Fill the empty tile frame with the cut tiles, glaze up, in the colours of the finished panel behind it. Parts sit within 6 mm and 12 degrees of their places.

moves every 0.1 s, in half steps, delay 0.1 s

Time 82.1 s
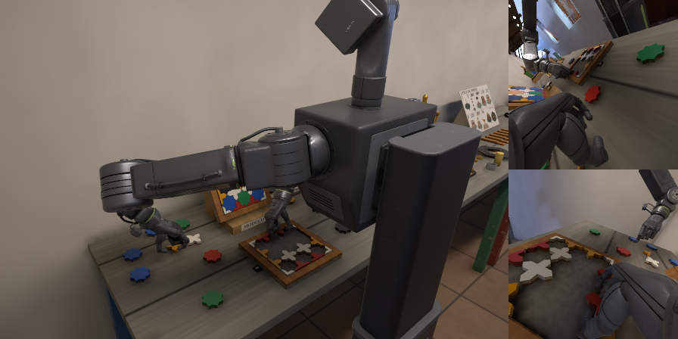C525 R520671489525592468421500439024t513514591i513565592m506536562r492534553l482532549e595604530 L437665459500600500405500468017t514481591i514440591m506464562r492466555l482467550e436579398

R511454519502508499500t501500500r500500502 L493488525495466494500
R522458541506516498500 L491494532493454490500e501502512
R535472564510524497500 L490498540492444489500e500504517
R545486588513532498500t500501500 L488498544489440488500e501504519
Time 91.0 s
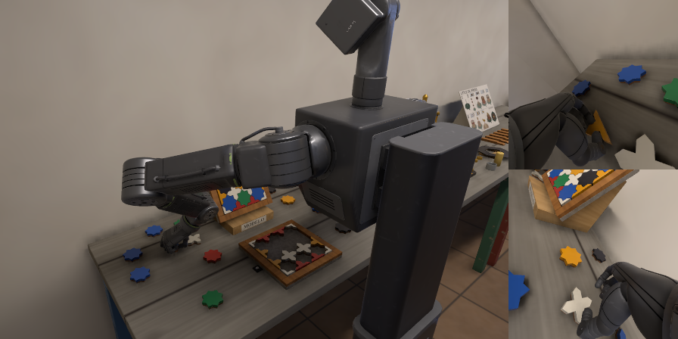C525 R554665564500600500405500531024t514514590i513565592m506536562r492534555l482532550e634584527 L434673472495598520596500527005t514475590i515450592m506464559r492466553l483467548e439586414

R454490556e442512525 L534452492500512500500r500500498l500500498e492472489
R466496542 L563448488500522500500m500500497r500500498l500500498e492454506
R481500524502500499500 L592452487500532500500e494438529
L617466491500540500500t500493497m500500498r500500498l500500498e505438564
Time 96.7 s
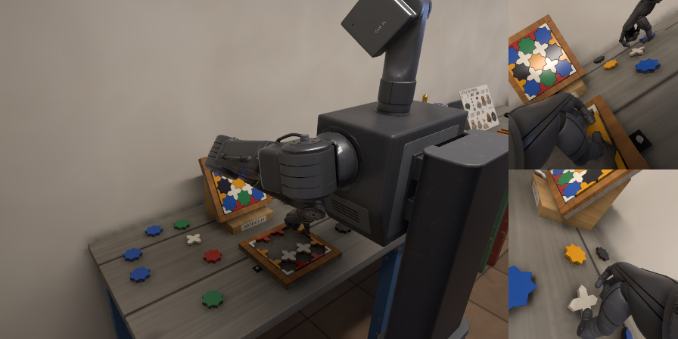C525 R555669561500600500405500530024t514514590i513565592m506536562r492534555l482532550e631589519 L536668488517597516562502421006t514475591i515450593m506462553r492464547l482465543e480587449

R500526497 L500516497e495532484
L500508497
hold
R500500497
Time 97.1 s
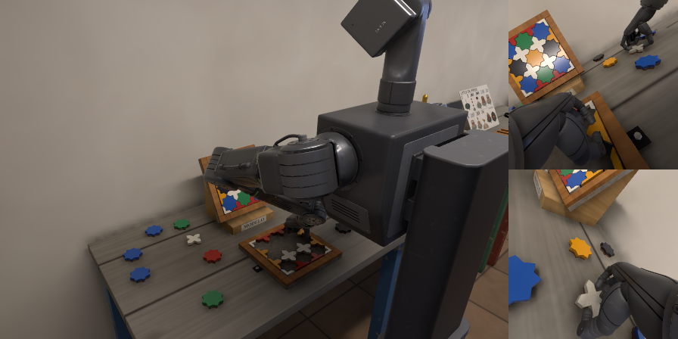C525 R555674562500600500405500530024t514514590i513565592m506536562r492534555l482532550e629592519 L536671488517597517562503421006t514475591i515450593m506462553r492464547l482465543e480593446

hold
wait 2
Rt500504500i501495500 Lt501497499i501504498
Lt499500500i500501500
Ri501495500 Lt500501500i500499500
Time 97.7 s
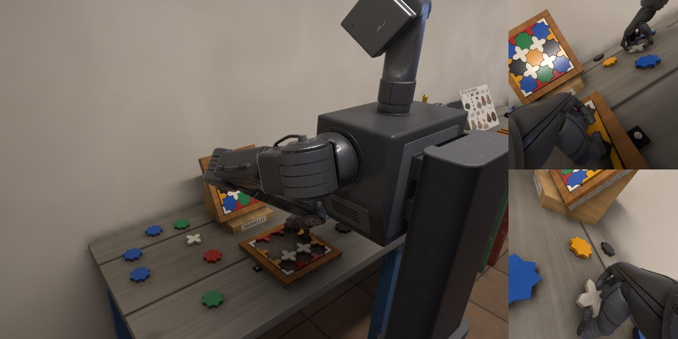C525 R555675562500600500405500530021t514516590i514562592m506536562r492534555l482532550e629592519 L536671488517597517562503421006t515475591i515450593m506462553r492464547l482465543e480593446

Rt500502500i500495500 Lt500502500i500498500
Ri500495500 Lt500503499i500498499
Rt501503500i501495500 Lt500503500i500497500
Rt500500499i500498499 Lt499508500i499490499m500501503r500500502l500501503
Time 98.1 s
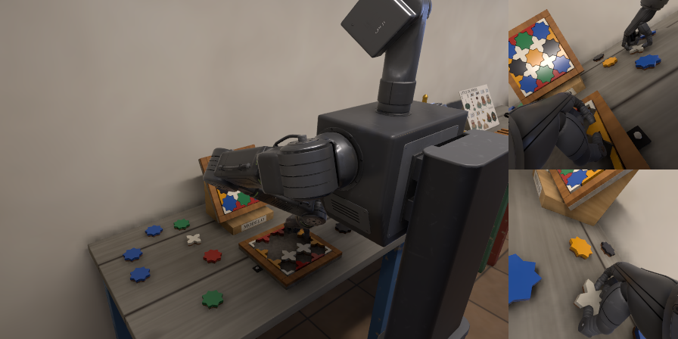C525 R555675562500600500405500530016t514518591i514558592m506536562r492534555l482532550e629592519 L536671488517597517562503421010t514477591i515448593m506462553r492464547l482465543e480593446

Rt500503499i501496498m500500499r500500498l500501499 Lt499510500i498488499m500502506r500501503
Rt500506498i501494497m500500497l500500498 L499500498t499506500m500502506r500501506l501502505
Ri501494497r500500497 Lm500500506r500501505l500500503
Rt500507498i501492497m500500497l501500498 Lt500499500l500500502
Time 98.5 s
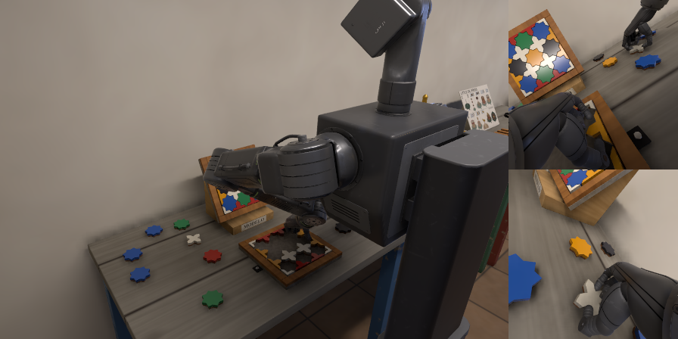C525 R555675562500600500405500530015t514519591i514557592m506536561r492534554l482533549e629592519 L536671488517597517562503421024t513487591i514437592m506464558r492465550l482466546e480593446

Rt500506498i501492497m500500497r500500498l501501498 Ll500500501
R499490496t500503499i501494498r500500498 L500492497m500500501r500500502l500500501
R499478496i501495498m500500497r500500498l500500498 L500478497l500500501
R496464488m500501498l500500498 L492464493l500500501
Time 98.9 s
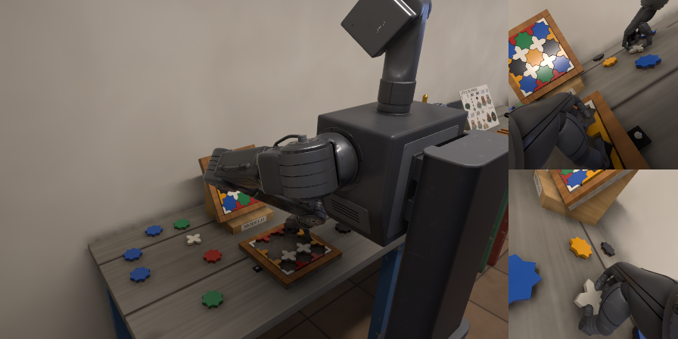C525 R555674561500600500405500530015t514519591i514557592m506537557r492534552l483533547e629592519 L536671488517597517562503421024t513486591i513435592m506463562r492466554l482467548e479593446

R491452474r500501499l500501499 L479454485501502502500l501501501
R482448451499498498500 L458458476500506503500e457458482
R473448426499496496500m500500501 L433472467498510504500e440468459
R464460400497494492500t500504498i501494498r500501499 L410488459498512507500e424474437
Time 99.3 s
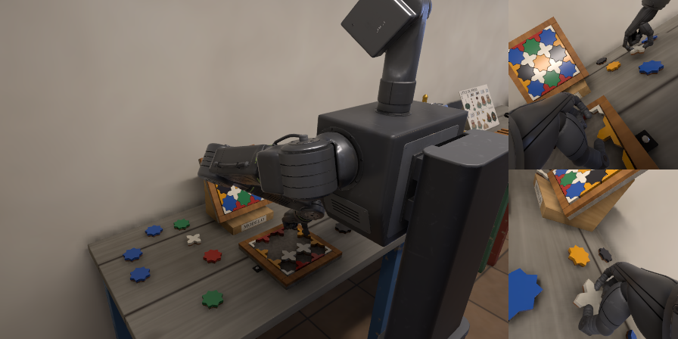C525 R554667557501600500405501530016t514519591i514557592m506537555r492535550l482534545e633587519 L531664486516597516560504420024t513486591i513435592m506463562r492466555l482467550e472587443

R457474380497492490500m500500499l500500499 L392496455496514508500e418472422
R454486370496492488500t500505498i501493497r499501498 L382498455496514508500e418460416
R452494367496492488500t500506498i501492497m500500498l500500498 L378500458494516509500e420468398
R452496367497492492500i501491496m500500498r500500498l500501499 L374500464494516509500e424484377
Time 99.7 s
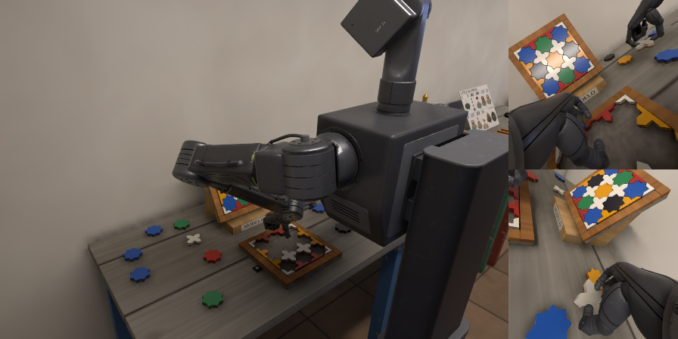C525 R548663540506600499404506526015t514519591i514558592m506537555r492536549l482534544e633586519 L516663480513598514555504416024t513486591i513435592m506463562r492466555l482467550e462583433

R453498366499492496500l500501499 L371500470494516509500e434498363
R454498363500492500500 L369498477494516509500e446500363
R455498364501492504500t500507497 L369498484494516509500e462498377
R455500364500492507500 L366498494496516508500e474482407
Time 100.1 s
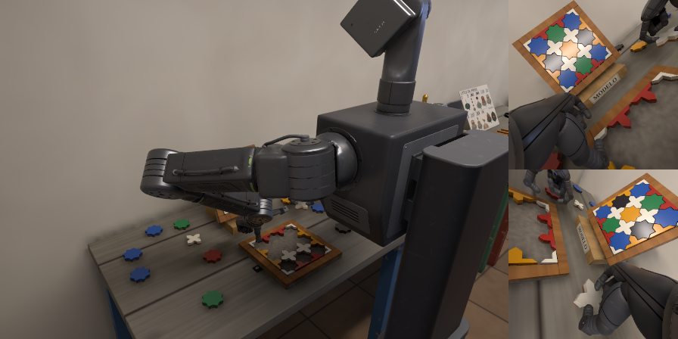C525 R540663518510600499403510522015t514519591i514557592m506537553r492536547l482535543e628591519 L494664475510599509546504411024t513486591i513435592m506463562r492466555l482467550e450581411

R456500366501492512500 L368500503496514508500e483472440
R458500372499492513500 L369498514494514509500e489472461
R461500382501492512500 L372498525494514509500
R468502402500494510500 L380496533494514509500e498482504
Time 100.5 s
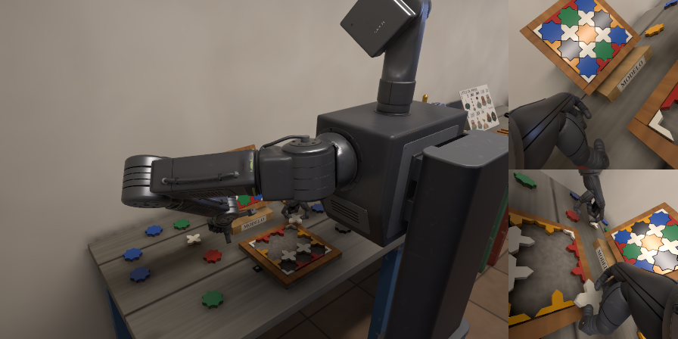C525 R532663496505600500402505517015t514519591i514557592m506537553r492536547l482535543e621599518 L472664475506600505538503407024t513486591i513435592m506463562r492466555l482467550e446577398

R475504426500496507500t500505498i502492497 L394498538495514506500e501480522
R486508451i501493498 L413498537495512506500e504490532
R493510473t500502498i501495498m500500501 L437502532496508505500e505496531
R498508487500498500500m500500502r500500501l500499501 L459506522e505502524
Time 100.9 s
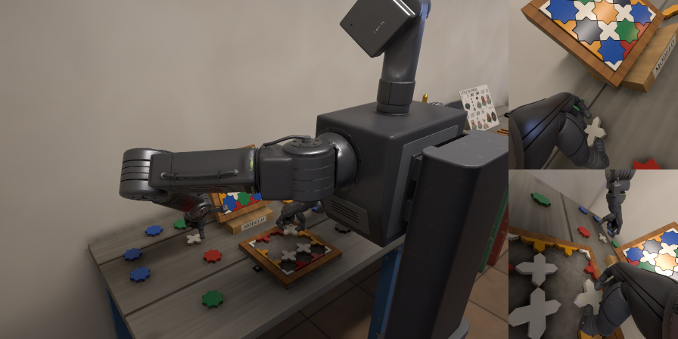C525 R526664482500600500401500515015t514519591i514557592m506537553r492536547l482535543e615607515 L453664481502600501530500405024t513486591i513435592m506463562r492466555l482467550e446574400

Rr500500502l500499502 L479508513500502503500e504504519
Rm500500502 L491508504
hold
hold
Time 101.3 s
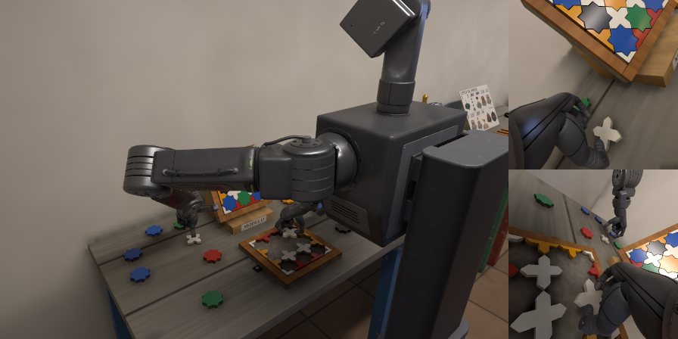C525 R526665480500600500401500514015t514519591i514558592m506537555r492536549l482534545e614608514 L447666484501600500528500404024t513486591i513435592m506463562r492466555l482467550e446574404

hold
Rt499503499
Ri501494498
hold
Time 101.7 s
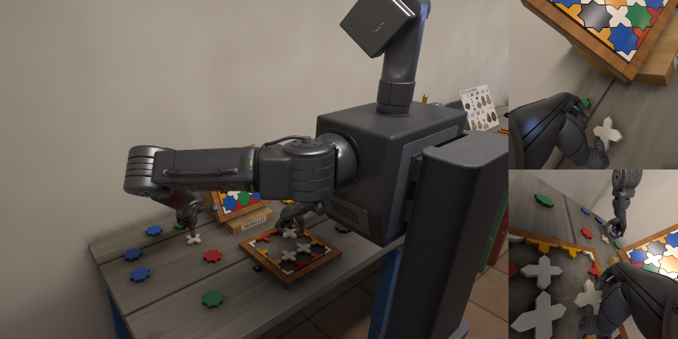C525 R526665480500600500401500514015t514519591i514558592m506537556r492536549l482534545e614608514 L447666484500600500528500404024t513486591i513435592m506463562r492466555l482467550e446575404

hold
R503500500m500500499 L504498499
Rr500500499l501500499
Rt500504498
R503500500
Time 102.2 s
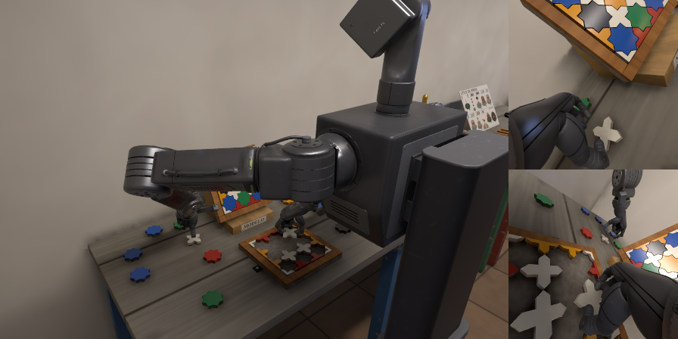C525 R526665480500600500401500514015t514519591i514558592m506537555r492536549l482534545e614608514 L447666484500600500528500404024t513486591i513435592m506463562r492466555l482467550e447575404

Rm500500499
Ri501493497
hold
R502500499m500500499r499501499l500501499 L502502499
R503510500498498501500 L504516499
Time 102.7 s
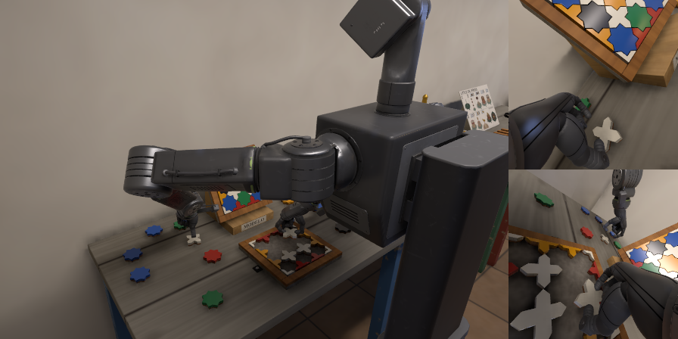C525 R526665481500600500401500514015t514520591i514558592m506537554r492536548l482534544e614608514 L447666484500600500528500404024t513486591i513435592m506463562r492466555l482467550e446575404

R504522502497498502500 L504532499500502500500
R504530502497498502500t500503498i501494498 L504540499
R504528502i501495498m500500501r500499501l500499501 L503538500
R504522499498498501500m500500502 L503530500
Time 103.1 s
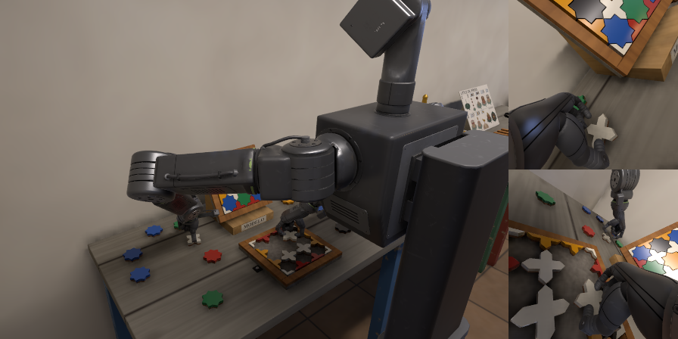C525 R526669481499600498401499513015t514520591i514558592m506537553r491536548l482535543e616609513 L448672485501600500527500404024t513486591i513435592m506463562r492466555l482467550e447579405

R504516499t500502499r500499502l500499502 L502522499
Rm500500502
hold
hold
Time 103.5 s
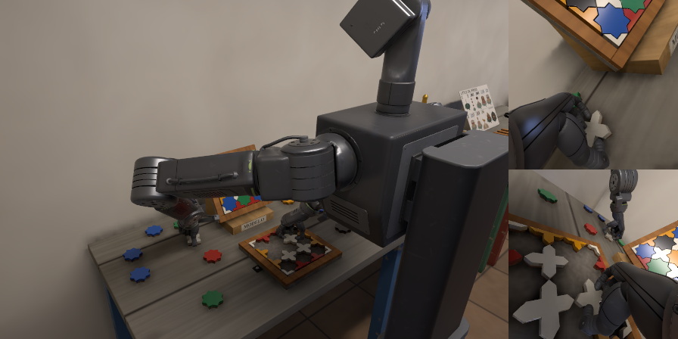C525 R527671481499600498401499512015t514520591i514558592m506537556r491535550l482534545e616610513 L448675485501600500527500404024t513486591i513435592m506463562r492466555l482467550e448581406

hold
Rt500501499i500497499 Lt501495500i501505500
Rt499500500i500499500
Rt500499500i500501500 Li501505500
Rt500498500i500502500 Li500505500
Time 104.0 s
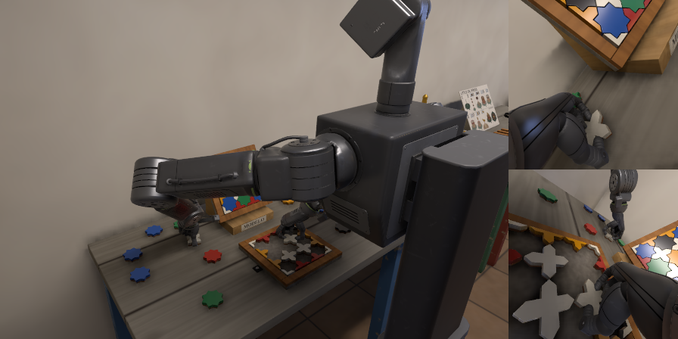C525 R527671481499600498401499512016t514519591i514558592m506537556r491535550l482534545e616610513 L448675485500600500527500404017t514482591i514440592m506463562r492466555l482467550e448581405

Rt500497500i500503500 Li500505500
Rt500497500i500503500 Li500501500
Rt498492500i499508499m500500502r500500502l500500501 Lt499499499i500502499
Rt499489503i499512502m500499504r500499504l501499502 Lt500496498i501504498m500500498r500500498l500500498
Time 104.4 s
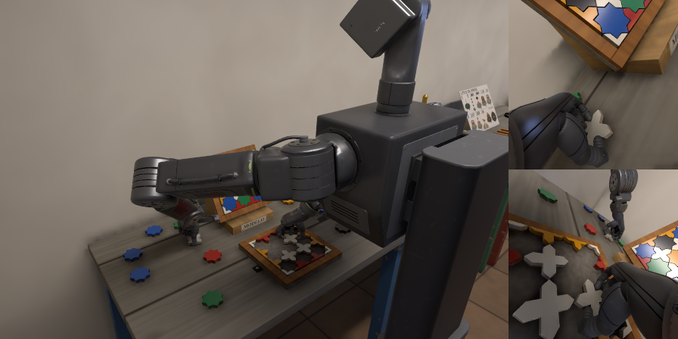C525 R527671481499600498401499512023t513515591i514563592m506537556r491535550l481534545e616610513 L448675485500600500527500404016t514482591i514442592m506463562r492466555l482467550e448581405

Rt500492502i499509502m500500504l501499503 Lt500495498i501505497m500500497
Rt500496502m500500504r500499503 Lt500493498i501507497r500500497
R502492499r500500502l500499502 L503492498m500500497l501500498
R502480499l500500501 L503478498t500496499i501505499r499500498
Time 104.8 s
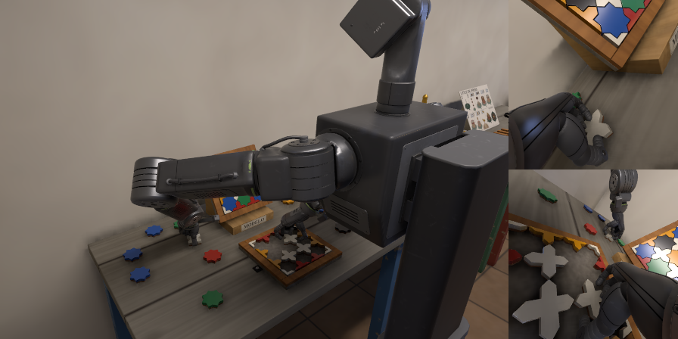C525 R527671481499600498401499512035t513507593i513572594m506537561r491534554l482533548e616610513 L448675485500600500527500404015t514481591i514442591m506463559r492466553l482467548e448581405

R505466506500502500500r500500501l500500501 L509464496501502502500t500498499m500500497r499500498l500500498
R509456518500504500500l500500501 L521454487501504502500r500500498
R516458543500506500500 L543450478500508500500r500499498l500499499
R525472568500510500500 L567452466498512501500i500504499e490470466
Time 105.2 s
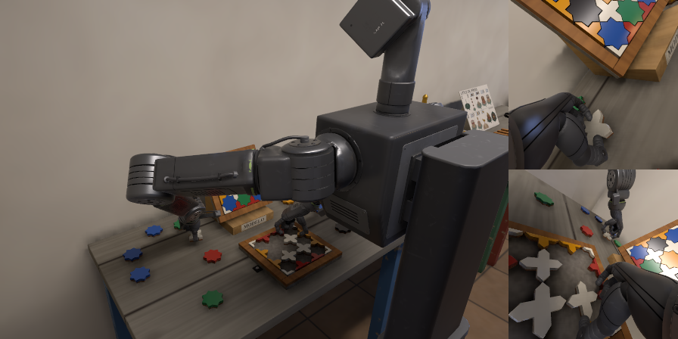C525 R527666483499600498401499513035t512506594i513572594m506537562r491534555l482532550e617608514 L449669484500600501526501403015t514481591i514442592m506463556r492466550l482467546e447579403

R532488593502512499500 L591462458498516501500t500497499i500505499e492482466
R533496612502514499500 L609478452500520500500t501496498i501506498l500499499e496496471
R531498623502516499500 L620490454499522498500t500495498m500499499r500499498
R526498630502518499500 L626498459499522498500i501507497m500499498l500499499
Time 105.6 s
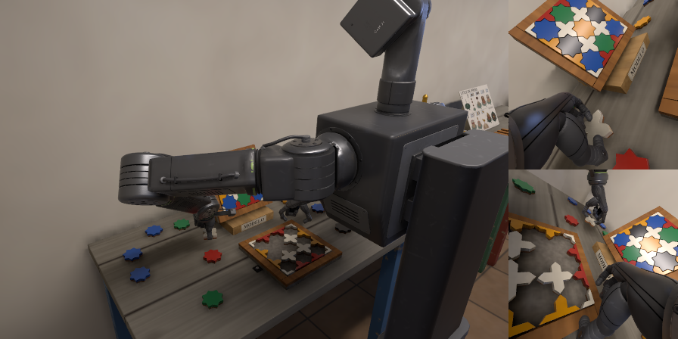C525 R532664499500600498402500520035t512506594i513572594m506537562r491534555l482532550e624600516 L464663477499600500516500401015t514481591i514442592m506463556r492465550l482466545e445575397

R518498633502518499500 L630500467499522498500t500494498i501508497l500499499
R510496634503518500500e503464515 L630500474500524500500m500500498
R502498635503518500500 L631500483500524500500r500500499l500500499
R496498632503518500500 L633500489502524499500e516532553
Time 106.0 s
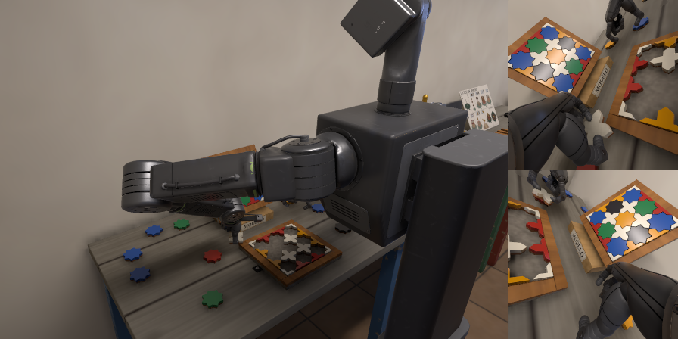C525 R535664521500600499405500530035t512506594i513572594m506537562r491534555l482532550e628594518 L486663471499600500503500400015t514481591i514442592m506462553r492464548l482465543e446579397

R489498627502518499500 L628500495500522497500
R485496615502516499500 L617500501499520498500
R483498595503514500500 L597500503500516500500
R484504569 L572504504500512500500
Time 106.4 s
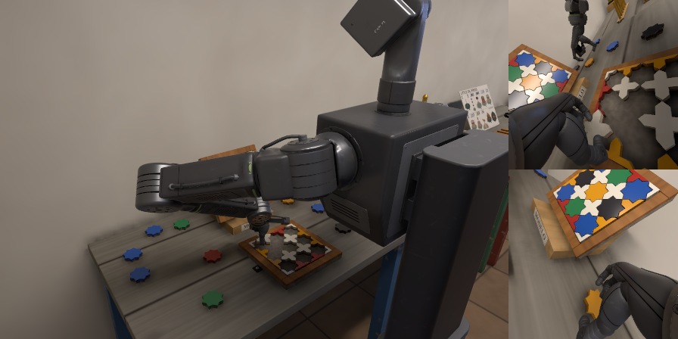C525 R533664543501600499408501539035t512506594i513572594m506537562r491534555l482532550e623590521 L507663471499600500491500400015t514481591i514442592m506463553r492464547l482465543e449585406

R489508543503506500500 L548506502t500496498i501506497
R495508524 L527508500502504499500t500498499i501504498m500500501
R497506510 L513508498m500500502r500500501l501500501
Lr500500502l501501502
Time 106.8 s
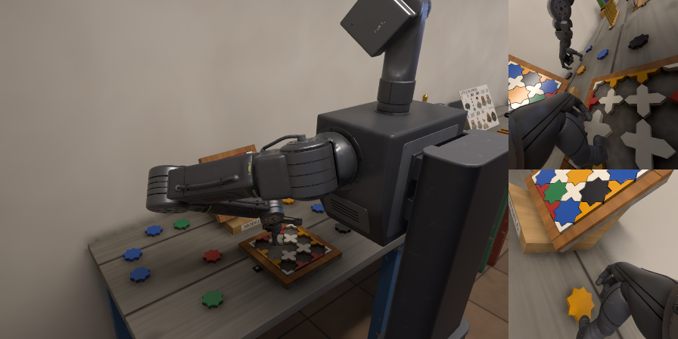C525 R532665551500600500409500542035t512506594i513572594m506537562r491534555l482532550e619591522 L515665471499600500486500401015t514481591i514442592m506463553r492464547l482465543e452589412

Lm500500502
hold
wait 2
Lt500497498
R499498496 L499498498
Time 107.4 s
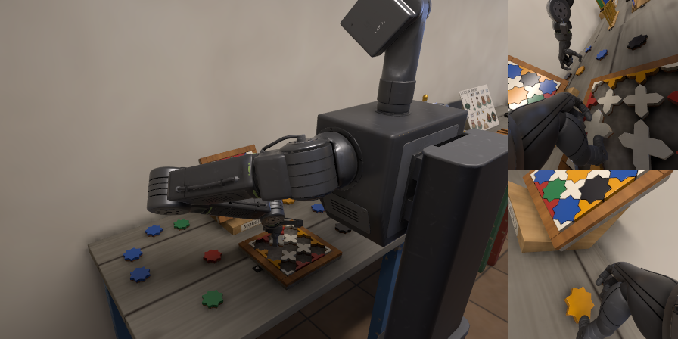C525 R531665551500600500409500542035t512506594i513572594m506537562r491534555l482532550e618591522 L515665471500600500486500401015t514481591i514442592m506463556r492464549l482466545e453590412

Li501505498
Lt500497499
Lm500500499
Lr500500499l500499499
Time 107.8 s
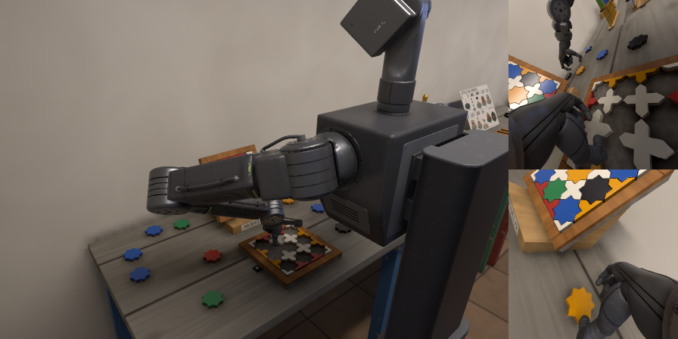C525 R531665551500600500409500542035t512506594i513572594m506537562r491534555l482532550e618591522 L515665471500600500486500401015t514480591i515442592m506463556r492464549l482466545e453590412

Li500506498
hold
R500508497 L499506498499502498500t500496498m500500499
R499522498498502501500 L496518498i501506498
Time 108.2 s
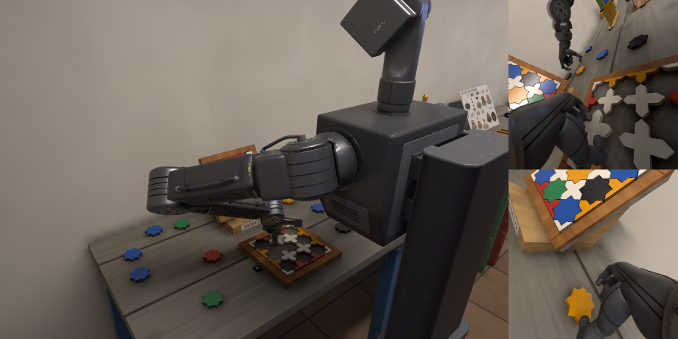C525 R531665551500600500409500542035t512506594i513572594m506537562r491534555l482532550e618591522 L515665471500600500486500401015t514481591i514442592m506463555r492464548l482465544e453590412

R498534497 L495526496500504497500t500498499i501504499e503506500
R498538497 L496528498m500500501l500501501
R498534497 L499524498r500500501
R502524499 L500518497m500500502
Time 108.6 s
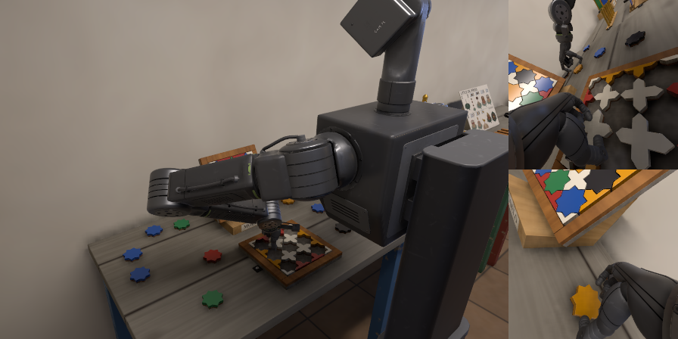C525 R531671551500600499410500543035t512506594i513572594m506537562r491534555l482532550e617594521 L514669472501600500484500401015t514480591i514442592m506463554r492464548l482466544e453591412

R502516499 L500512497
L500504497500500500500
Lt500497499i500505498
hold
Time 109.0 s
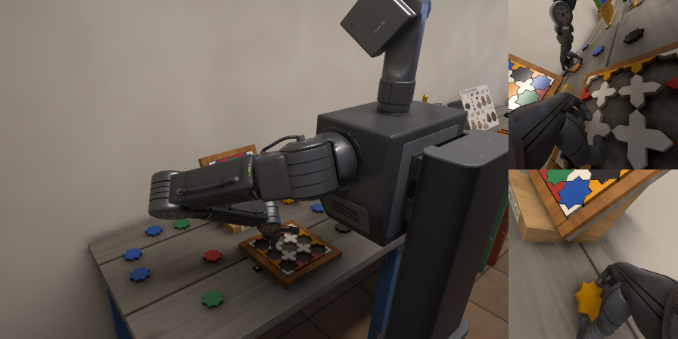C525 R531674551500600499410500543035t512506594i513572594m506537562r491534555l482532550e615596521 L514671471501600500484500401015t514480591i514442592m506463556r492464549l482466545e453592412

Lm500500499
Li501505498
Rt500501498i500498497 Lt500498499i501503499
R500498497t500504497i500495497 Lt500499500i500501500m500500501
Lt500501500i500499500m500500501
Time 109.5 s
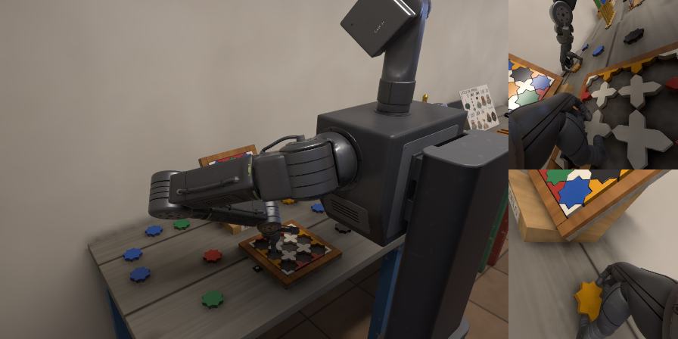C525 R531674551500600500410500543034t512507593i513570593m506537562r491534555l482532550e615596521 L514671471501600500484500401015t514481591i514442592m506463555r492464549l482466545e453592412

Rt501505498i501496499 Lt500502500
Rt501504499i501495500 Lt500502500i500498500
Rt500500501i500499500 Lt500503500i500497500
Rt499502500i500496499m500500499r500500499l501501499 Lt499505500i499494500m500500501r500500501l500500501
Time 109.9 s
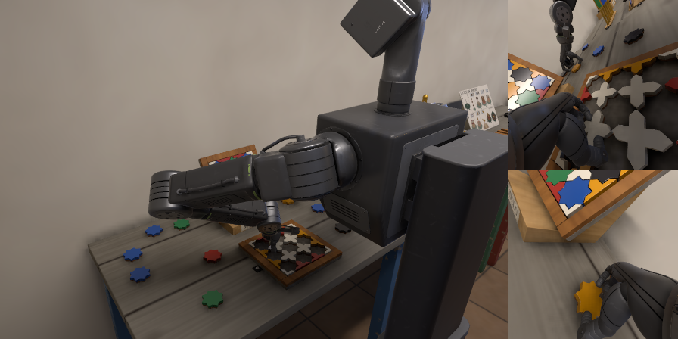C525 R531674551500600500410500543028t513511591i513567591m506537562r491534555l482532550e615596521 L514671471501600500484500401018t514482591i514441592m506463556r492464549l482466545e453592412

Ri500495499m500500497r500500497l501501498 Lt499510501i499489500m500501503r500502503l500500502
Rt500504499i501494499 Lt499509502i499490502m500501504r500501504l500500503
Rt501505499i501494499m500500497l500500498 Li499493502m500500504r500501504
R500496497t501506499i501493499m500500497r500500498l500500498 Lm500500503r500500502
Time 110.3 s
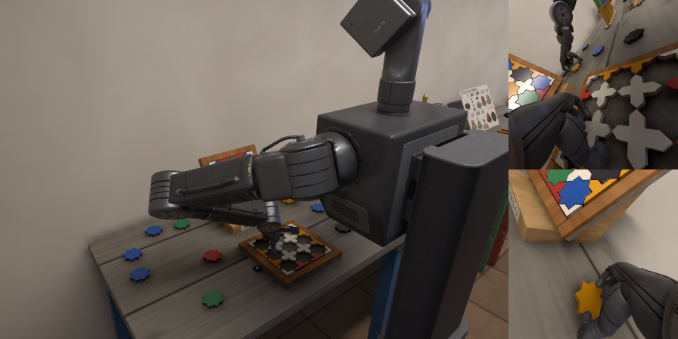C525 R531674551500600500410500543028t513511591i513566591m506537559r491534553l482533548e615596521 L514671471501600500484500401031t513491592i513431593m506463559r492466552l482466547e453592412

R500486497t500507498i501492498r500500498 L500486497r500500502l500500501
R501472494t500508498m500500497r500500498l501501498 L499472498l500500501
R504458482500496500500 L483458497500496500500m500500501l501501502
R508450464500492500500t499507498i501491498m500500498r500500498l500501498 L465454496500492500500
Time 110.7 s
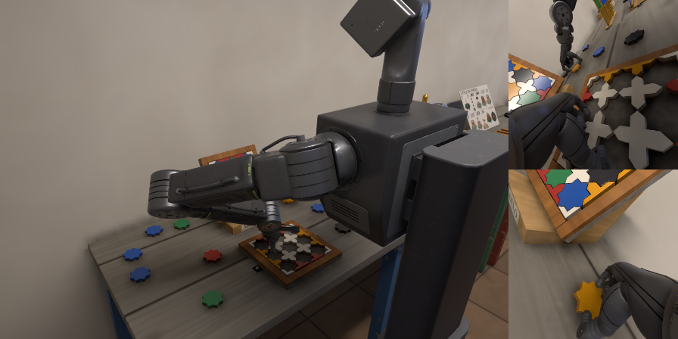C525 R531672551500600500410500543027t514512591i513567592m506537556r491534551l482534546e616595521 L514670471501600500484500401035t513493593i513428594m506463562r492466555l482466548e453591411

R514448438500484500500e535472504 L436466495500488500500
R515452412500478500500m500501498r500501498l500500498e540474500 L410480492500482500500
R515468389500474500500e538484497 L386492490500478500500
R515484372500470500500e532496493 L370498489500474500500
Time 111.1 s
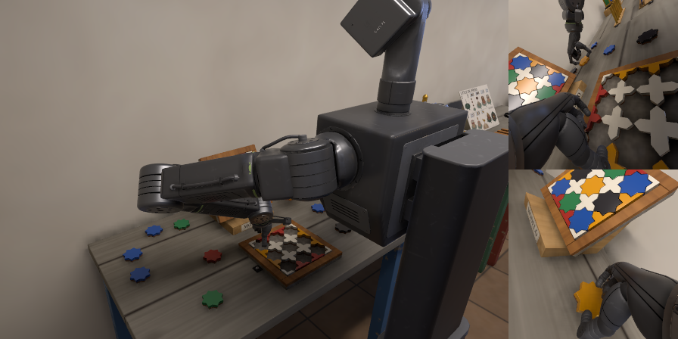C525 R532664542500600500407500536027t513512591i513567592m506537554r492534549l482534544e622591521 L505664471501600500490500400035t513493593i512428594m506463562r492466555l482467550e449585406

R512494365499468498500 L363500489498474501500
R508498362499466498500r500501499l500501500 L360500489498472501500e487464445
R501500363499466498500 L360498489498472501500e490466453
R495502362498466501500 L358498490501472502500e493468460
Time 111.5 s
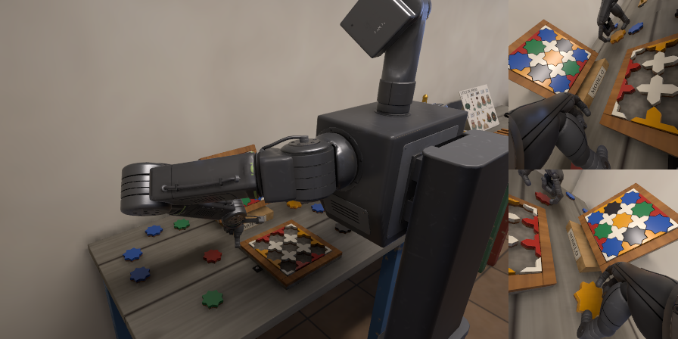C525 R534662518500600501401500517028t513512591i513567592m506538553r492535548l482535543e627591520 L479664469502600500507500400035t513493593i512428594m506463562r492466555l482467550e445578392

R490500361498468501500 L358498490501472502500
R484500363498468501500 L358498490500472503500
R479500364499468498500 L359498487500472503500e499488481
R476500369499468498500 L360498489500472503500e499494486
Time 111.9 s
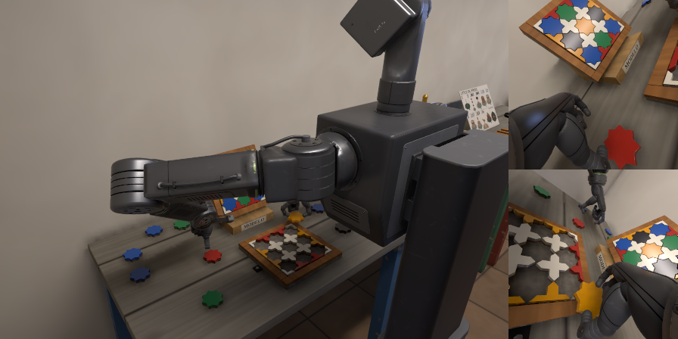C525 R532662498500600500400500501028t513512591i513567592m506538553r492536547l482535543e624595519 L458664468501600500522500402035t513493593i512428594m506463562r492466555l482467550e445574388

R473498379500470500500 L360498489500472500500e500496493
R473498393498472501500 L360498489500474500500e500500503
R478502417498478501500 L358496490500474503500e500506510
R483506440500484500500 L361496490500474503500e502510516
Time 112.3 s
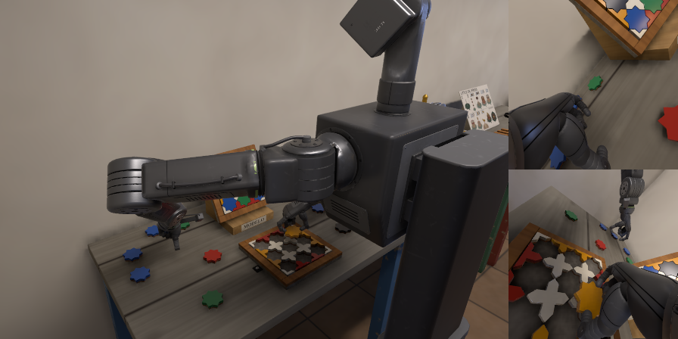C525 R528662477500600500401500483028t513512591i513567592m506538553r492536547l482535543e614602518 L434664466502600500537499407035t513493593i512428594m506463562r492466555l482467550e445573386

R490508466 L372496492500474503500e502514526
R494508482500496500500 L388498493500476503500e503520528
L414502494500482503500
L439506495501488502500
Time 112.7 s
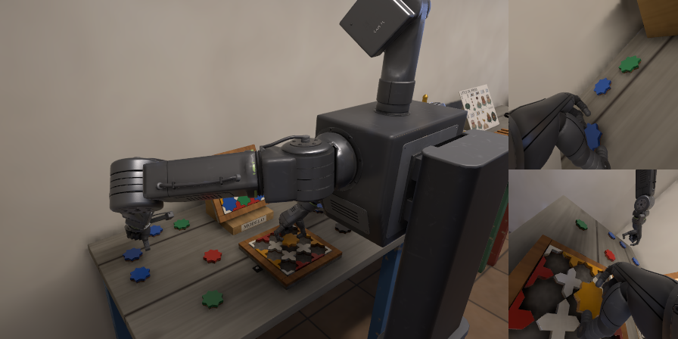C525 R525664470500600501403500476028t513512591i513567592m506538553r492536547l482535543e609605517 L412664465501600499550499414035t513493593i512428594m506463562r492466555l482467550e445575389

L466508498501492502500
L482508499
L494506499
hold
